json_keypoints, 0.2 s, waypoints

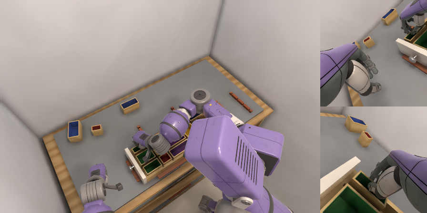R 545 -96 88, 14 -3 -99, 95 -29 14, 0, tips 18 44 121, 22 59 125, 4 56 122, -10 40 66. L 569 140 185, 0 0 -100, -71 71 0, 20, tips 14 -29 124, 21 -66 126, 4 -62 126, -10 -40 66. Base. Camera 236 286 1104, 26 -52 -81, -90 -45 0
{"right": {"points": [528.3, -91.9, 207.1, 535.6, -92.9, 87.0, 554.5, -98.7, 89.8], "thumb": [17.6, 44.3, 120.7], "index": [22.0, 59.1, 124.6], "middle": [3.9, 55.7, 121.7], "ring": [-10.1, 40.1, 66.3]}, "left": {"points": [569.9, 139.4, 304.7, 555.4, 153.7, 184.8, 583.5, 125.7, 184.6], "thumb": [14.2, -29.5, 124.2], "index": [21.2, -66.0, 125.5], "middle": [4.1, -62.4, 125.6], "ring": [-10.0, -40.2, 65.7]}, "base": [0.0, 0.0, 0.000]}

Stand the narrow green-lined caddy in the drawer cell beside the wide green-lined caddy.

{"right": {"points": [526.7, -92.6, 201.1, 534.9, -93.1, 80.9, 553.8, -99.0, 83.9], "thumb": [18.8, 58.7, 113.7], "index": [21.0, 50.8, 121.5], "middle": [4.4, 49.0, 118.1]}, "left": {"points": [569.8, 139.5, 304.7, 555.4, 153.6, 184.8, 583.2, 125.9, 184.6], "thumb": [14.3, -29.2, 124.2]}, "base": [0.0, -0.2, 0.000]}
